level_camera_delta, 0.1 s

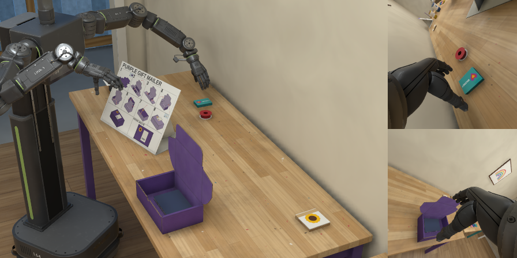R -308 921 1887, 33 94 -6, 93 -33 -13, 81, tips 12 -10 103, 18 89 104, 3 89 105, -11 90 102, -23 85 87. L 29 1239 2598, 22 97 8, -37 0 93, 81, tips 12 8 104, 18 -87 105, 3 -87 105, -10 -88 102, -24 -86 87. Base. Camera 2118, 0 50 87, 100 0 0

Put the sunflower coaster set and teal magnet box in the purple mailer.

R499500500500500500500t500500500i500500501m500500500r500499500l499503498 L501504502501500499500t500500499m500500500r500500500l500500500 B500500500
